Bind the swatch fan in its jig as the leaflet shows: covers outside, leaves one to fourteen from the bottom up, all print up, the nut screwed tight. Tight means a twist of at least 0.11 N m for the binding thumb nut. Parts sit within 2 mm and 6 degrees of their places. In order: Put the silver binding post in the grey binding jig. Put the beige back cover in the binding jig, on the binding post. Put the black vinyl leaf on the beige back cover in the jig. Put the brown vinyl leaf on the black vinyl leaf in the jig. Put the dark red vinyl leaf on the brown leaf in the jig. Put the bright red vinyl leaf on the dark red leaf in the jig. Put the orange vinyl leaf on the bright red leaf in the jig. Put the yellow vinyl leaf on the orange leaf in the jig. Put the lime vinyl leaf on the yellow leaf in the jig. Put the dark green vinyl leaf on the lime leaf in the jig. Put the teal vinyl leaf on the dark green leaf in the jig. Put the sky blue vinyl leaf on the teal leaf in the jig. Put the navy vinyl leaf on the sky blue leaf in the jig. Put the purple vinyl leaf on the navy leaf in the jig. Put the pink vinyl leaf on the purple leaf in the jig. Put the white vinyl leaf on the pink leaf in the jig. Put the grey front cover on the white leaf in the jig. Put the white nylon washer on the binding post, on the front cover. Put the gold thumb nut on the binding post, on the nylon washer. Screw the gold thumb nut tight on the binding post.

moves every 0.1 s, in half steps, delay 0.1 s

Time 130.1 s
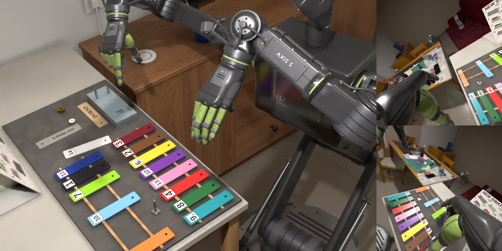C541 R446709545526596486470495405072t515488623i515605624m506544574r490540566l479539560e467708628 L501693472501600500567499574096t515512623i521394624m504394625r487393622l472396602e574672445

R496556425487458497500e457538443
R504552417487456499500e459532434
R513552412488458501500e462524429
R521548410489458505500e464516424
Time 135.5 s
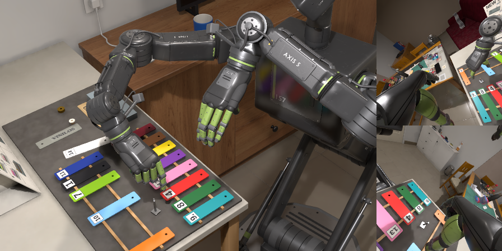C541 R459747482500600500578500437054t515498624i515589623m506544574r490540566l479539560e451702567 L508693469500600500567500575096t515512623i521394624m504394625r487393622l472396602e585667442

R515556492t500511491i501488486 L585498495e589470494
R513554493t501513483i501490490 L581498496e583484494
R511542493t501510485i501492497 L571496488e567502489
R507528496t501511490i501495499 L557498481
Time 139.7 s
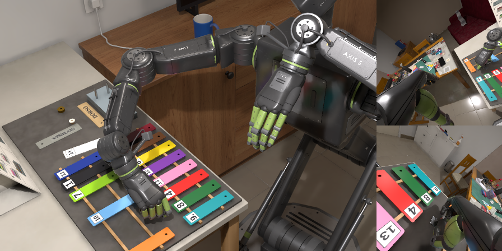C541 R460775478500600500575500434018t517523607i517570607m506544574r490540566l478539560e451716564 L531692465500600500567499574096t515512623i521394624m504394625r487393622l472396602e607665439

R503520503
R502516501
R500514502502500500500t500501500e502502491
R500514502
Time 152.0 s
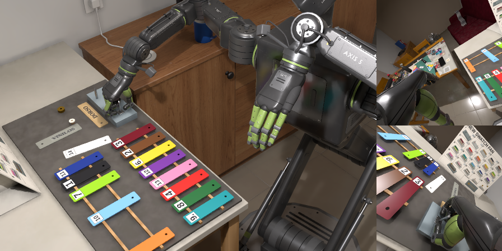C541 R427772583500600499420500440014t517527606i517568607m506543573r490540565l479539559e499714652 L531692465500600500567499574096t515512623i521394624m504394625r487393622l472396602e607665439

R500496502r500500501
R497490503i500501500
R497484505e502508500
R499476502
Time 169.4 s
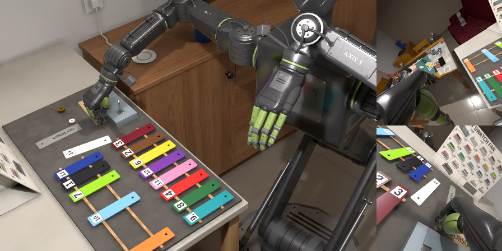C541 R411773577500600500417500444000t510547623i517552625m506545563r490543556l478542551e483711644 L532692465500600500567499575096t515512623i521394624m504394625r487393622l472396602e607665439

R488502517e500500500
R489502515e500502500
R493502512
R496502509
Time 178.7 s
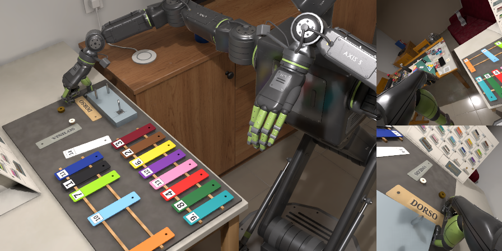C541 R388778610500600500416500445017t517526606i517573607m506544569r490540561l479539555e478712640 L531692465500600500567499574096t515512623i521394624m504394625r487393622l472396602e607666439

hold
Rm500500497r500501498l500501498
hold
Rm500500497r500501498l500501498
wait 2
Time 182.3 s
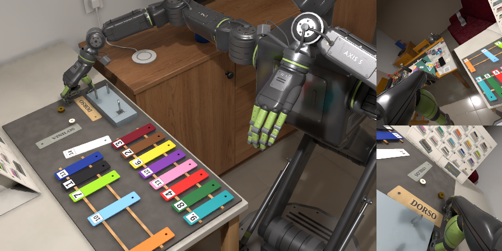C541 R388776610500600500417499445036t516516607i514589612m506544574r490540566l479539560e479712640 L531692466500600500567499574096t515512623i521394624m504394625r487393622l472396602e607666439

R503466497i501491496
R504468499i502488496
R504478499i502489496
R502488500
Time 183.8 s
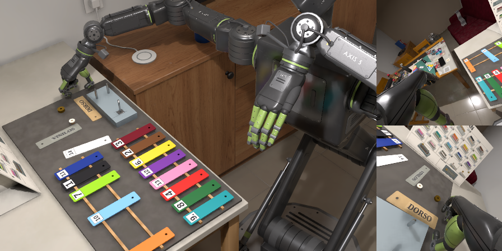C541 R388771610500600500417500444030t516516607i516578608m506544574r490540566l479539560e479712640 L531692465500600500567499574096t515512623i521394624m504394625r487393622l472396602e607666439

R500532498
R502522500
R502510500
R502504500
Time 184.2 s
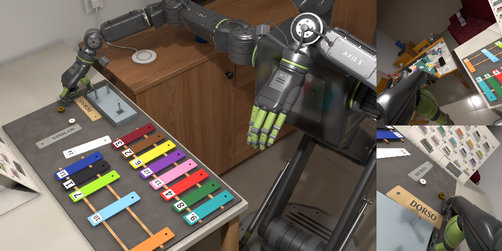C541 R387777610500600500417500444030t516516607i516578608m506544574r490540566l479539560e478712639 L531692465501600500567499574096t515512623i521394624m504394625r487393622l472396602e607666439

R502500500500498500500
hold
hold
Rt501503499i501495500
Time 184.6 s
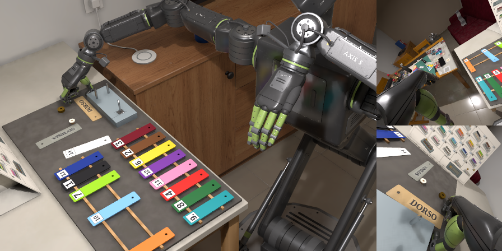C541 R387778610500600500418500443030t516516607i516578607m506544574r490540566l479539560e477712639 L532692465500600500567499574096t515512623i521394624m504394625r487393622l472396602e607666439

Rt501504499
Rt501505499
Rt500505500i500496501
Rt500503500i500496501
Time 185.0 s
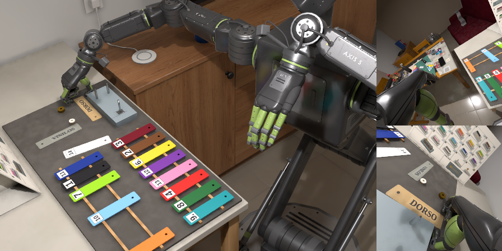C541 R387778610500600500418500443024t517520606i517574607m506544574r490540566l479539560e477712639 L531692465500600500567499574096t515512623i521394624m504394625r487393622l472396602e607666439

Rt500502500i500496500
Ri501495500
Rt501501500i501495500
Rt501503500i501495500
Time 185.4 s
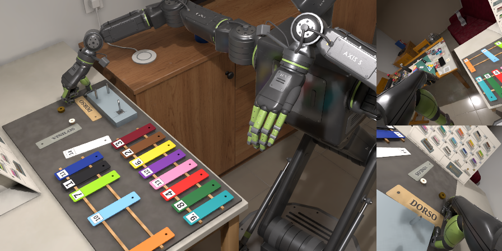C541 R387778610500600500418500443019t517523606i517569607m506544574r490540566l479539560e477712639 L531692465500600500567499574096t515512623i521394624m504394625r487393622l472396602e607666439

Rt500500499i500499500
Rt500503499i500497499m500500499r500500499l500500499
Rt500505498i500495498m500500497r500500497l501500497
R504494499t500506499i501494498
R502484500500502500500t500506498i501493498m500500497r500500497l501501497
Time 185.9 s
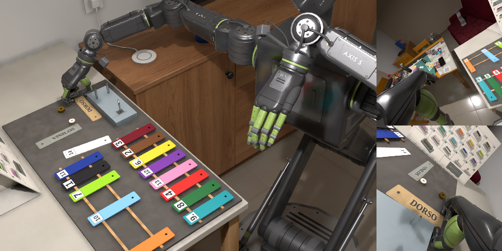C541 R387778610500600500418500443019t517523606i517570607m506544572r490540564l479539558e477712639 L531692465500600500567499574096t515512623i521394624m504394625r487393622l472396602e607666439

R497464495500506500500m500500497r500500497l501501497e506504500
R494444491500510502500m500500497
R487432483500520502500m500500497r500500497l500500498
R483432480500528500500t500506498m500500497r500500497l500500498
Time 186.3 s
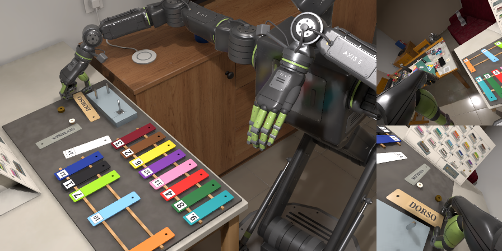C541 R386769609500600500415500448018t517523607i517569608m506544569r490540561l479540555e478712640 L531692465501600500567499574096t515512623i521394624m504394625r487393622l472396602e607665439

R477448475500532500500
R475472473500534502500m500500497r500501498l500501498
R474488471500536502500
R474494471500536502500
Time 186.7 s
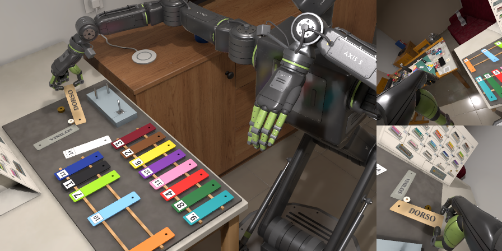C541 R381761604500600500404500470018t516523607i517570608m506544565r490540558l479540552e474711636 L531692465500600500567499574096t515512623i521394624m504394625r487393622l472396602e607665439

R475496473500536502500m500501498r499501499l500501499
R475498473500536500500
R477502473500536500500
R477510473500536502500r500501499
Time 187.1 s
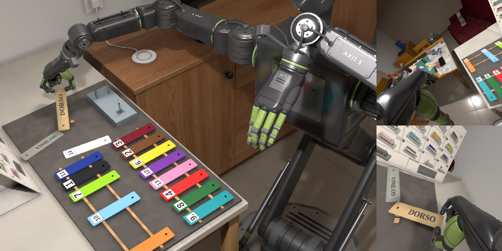C541 R375761598500600500400500497019t516523607i517570608m506545563r490541557l478541551e468710629 L531692465500600500567499574096t515512623i521394624m504394625r487393622l472396602e607665439

R477520475500536502500
R477528475500536502500
R477532475500536502500
R480534476500532502500
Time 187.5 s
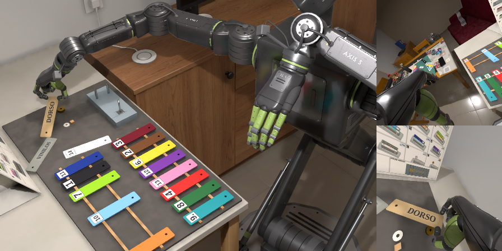C541 R369766592500600500403500524019t516523607i517570608m506545563r490542556l478542551e461711620 L531692465500600500567499574096t515512623i521394624m504394625r487393622l472396602e607665439

R485534481500524502500
R491534490500516500500
R497528495500508500500
R501522498
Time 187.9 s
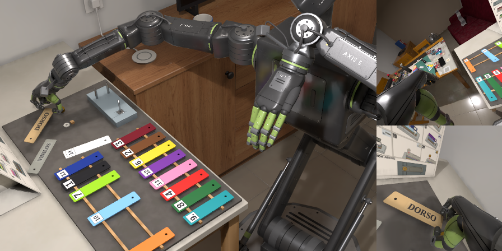C541 R366774589500600500408500540019t516523607i517570608m506545563r490542556l478542551e457713612 L531692465501600500567499574096t515512623i521394624m504394625r487393622l472396602e607665439

R502512501
R502506501
hold
hold
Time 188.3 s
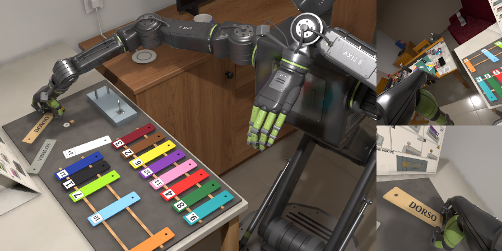C541 R366778589500600500408500540019t517523607i517569608m506545563r490542556l478542551e457714612 L531692465501600500567499574096t515512623i521394624m504394625r487393622l472396602e607665439

hold
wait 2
R504494501
hold
hold
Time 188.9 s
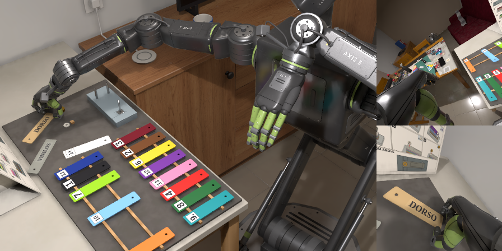C541 R366777589500600500408500540019t517523607i517570608m506545563r490542556l478542551e457714612 L531692465501600500567499574096t515512623i521394624m504394625r487393622l472396602e607665439

hold
Rt500503499i501496499
Rt501500500i500499500
Rt500498500i500502500
Rt499495501i499505500
Rt498492501i499509500m500499503r500499502l500499501
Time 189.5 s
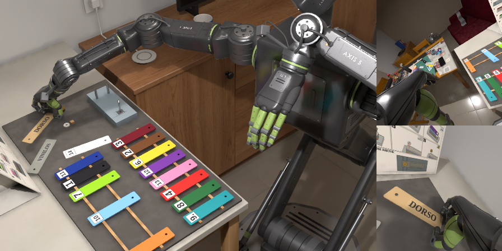C541 R366777589500600500408500540022t517521607i517571608m506545563r490542556l478542551e457714612 L531692465501600500567499574096t515512623i521394624m504394625r487393622l472396602e607665439

Rt499494500m500499507r500497503l500499504
Rm500498507r500499506l500499503
Ri500501499m500499507r500499504l501499506
Rm500500505r500500503
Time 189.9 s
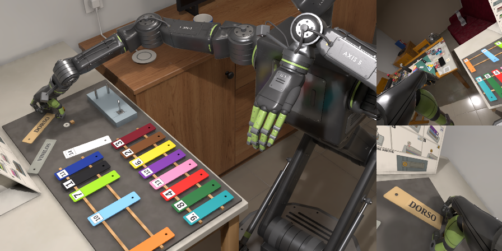C541 R366777589500600500408500540030t516516607i516578608m506543570r490540561l478540555e457714612 L531692465501600500567499574096t515512623i521394624m504394625r487393622l472396602e607665439

R504498499r500500502
R506498499r500500502l500500502
Rm500500501r500500502
R504496501r500500502
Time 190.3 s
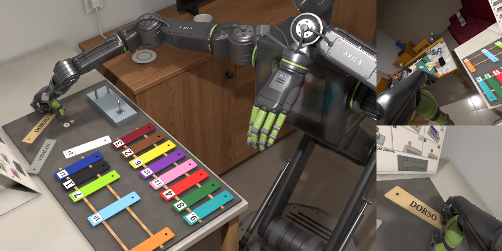C541 R366777589500600500408500540030t516516607i516578607m506543574r490540564l478540559e457714612 L531692465501600500567499574096t515512623i521394624m504394625r487393622l472396602e607665439

Rr500500502l500499501
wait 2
R502490500
R501482498
R496472484
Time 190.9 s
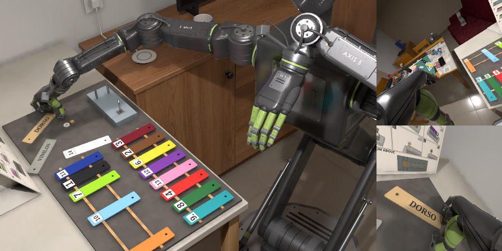C541 R366776589500600500408500540030t516516607i516578607m506543574r490540566l478539560e457714613 L531692465501600500567499574096t515512623i521394624m504394625r487393622l472396602e607665439

R490466468502498500500
R482470445502496500500e480490452
R477474432
R479480441500498502500
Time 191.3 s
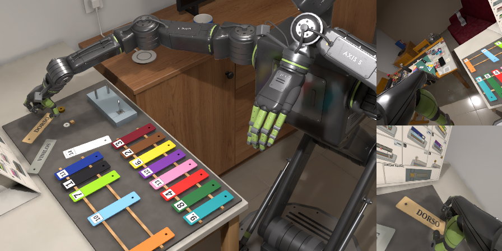C541 R362770578500600500408500538030t516516607i516578607m506543574r490540566l478539560e453712603 L531692465501600500567499574096t515512623i521394624m504394625r487393622l472396602e607665439

R488488460500498500500
R496492483500498500500
R501494496
R502496501
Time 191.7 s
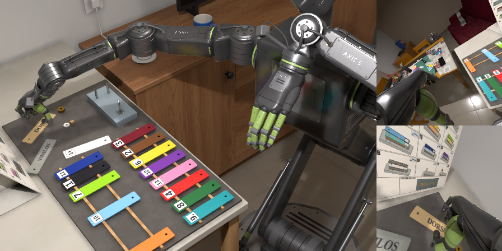C541 R360769573500600500407500537030t516516607i516578607m506543574r490540566l478539560e452712598 L531692465501600500567499574096t515512623i521394624m504394625r487393622l472396602e607665439

hold
hold
hold
hold
hold
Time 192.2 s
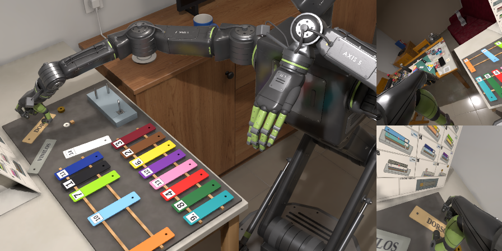C541 R360769573500600500407500537030t516516607i516578607m506543574r490540566l478539560e452712598 L531692465501600500567499574096t515512623i521394624m504394625r487393622l472396602e607665439

R501510496
R500524492
R499532490
R500534494499500502500
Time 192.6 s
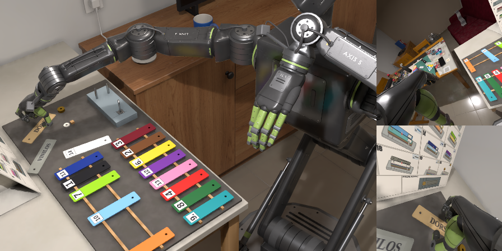C541 R359774571500600500407500537030t516516607i516578607m506543574r490540566l478539560e451714595 L531692465501600500567499574096t515512623i521394624m504394625r487393622l472396602e607665439

R503526497
R504514499
hold
hold
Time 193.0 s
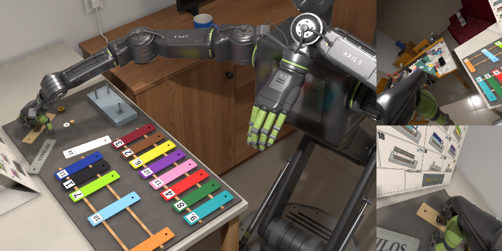C541 R359778571499600500407500537030t516516607i516578607m506543574r490540566l478539560e451716595 L531692465500600500567499574096t515512623i521394624m504394625r487393622l472396602e607665439

hold
Rt501504499i500495500
hold
Rt501505499
Rt501504500i501495500
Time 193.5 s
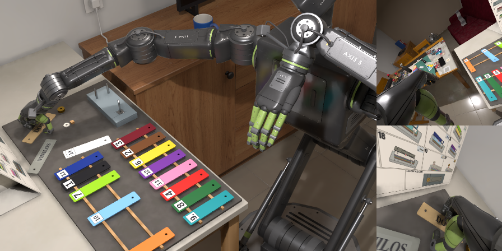C541 R359778571499600500407500537025t516519606i516575607m506543574r490540566l478539560e451716595 L531692465501600500567499574096t515512623i521394624m504394625r487393622l472396602e607665439

hold
hold
Rt500502501i500496501
Rt500502500i500496500
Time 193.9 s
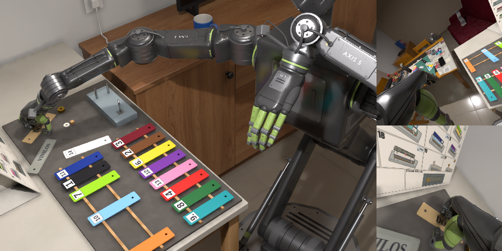C541 R359778571499600500407499537020t517522606i517571607m506543574r490540566l478539560e451716595 L531692465501600500567499574096t515512623i521394624m504394625r487393622l472396602e607665439

Ri500495500
Rt500499500i500499500
Rt500502499i500498499m500500499r500500499l501500499
Rt500505498i501495498m500500497r500500497l501500497
Rt500507498i501494498
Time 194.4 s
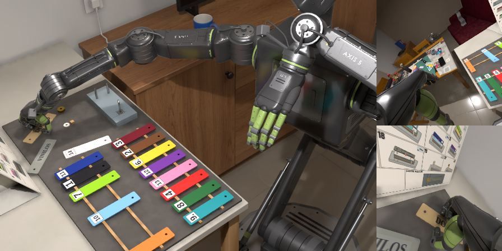C541 R359778571499600500407500537019t517522606i517569607m506543573r490540565l479539559e451716595 L531692465501600500567499574096t515512623i521394624m504394625r487393622l472396602e607665439

Rt500506498m500500497r500500497
R502492501i501493498m500500497r500500497l501501497
R504484501501498498500m500500497
R514464505501494498500m500500497r500500497
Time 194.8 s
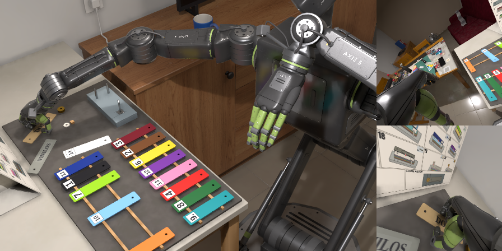C541 R359777571500600500407500537018t517523607i517569608m506543569r490540561l479540555e451716595 L531692465501600500567499574096t515512623i521394624m504394625r487393622l472396602e607665439

R529446509500488500500m500500497r500500497l500500498
R550434518498478500500
R568428524500468500500i501492497m500500497r500501498l500500498
R575430529500464498500
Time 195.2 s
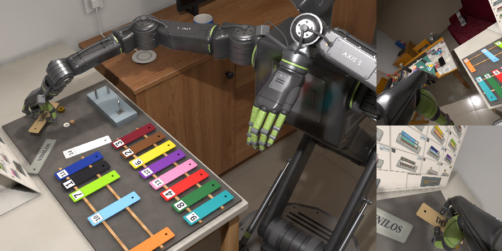C541 R369764574500600501402499521018t517523607i517569608m506543566r490540558l479540553e457711612 L531692465501600500567499574096t515512623i521394624m504394625r487393622l472396602e607665439

R577436528500464498500
R577452526500462498500m500501498r499501499l500501499
R579468526500462498500
R579484528500462498500
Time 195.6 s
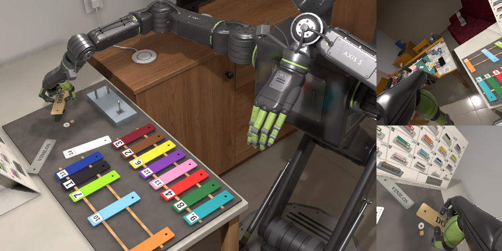C541 R386754580499600501400499494019t517523607i517569608m506544563r490541557l479540552e469710631 L531692465501600501567499574096t515512623i521394624m504394625r487393622l472396602e607665439

R580492529500462498500m500501499r500501499l500501499e563510561
R579498528499462496500e563514554
R577498528499462496500e567516551
R577498528500462498500e567514547
